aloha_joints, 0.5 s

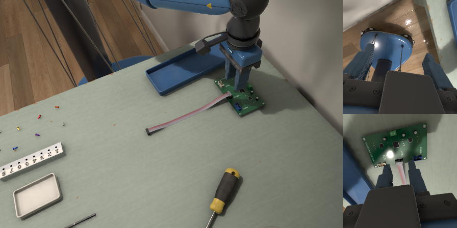R joints 22 33 67 0 -100 -58, 588 -417 74, 0 0 -100, 59 -81 0, 32. L joints -39 23 91 0 -114 39, 454 -83 116, 0 0 -100, 0 -100 0, 94. Torso joints 721. Camera 573 -884 597, -20 53 -82, 97 21 -10
[-0.675, 0.393, 1.595, 0.000, -1.988, 0.675, 1.00, 0.377, 0.570, 1.171, -0.003, -1.740, -1.005, 0.34, 0.721]

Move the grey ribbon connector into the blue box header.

[-0.675, 0.393, 1.595, 0.000, -1.988, 0.675, 1.00, 0.390, 0.543, 1.095, -0.002, -1.638, -1.027, 0.34, 0.721]
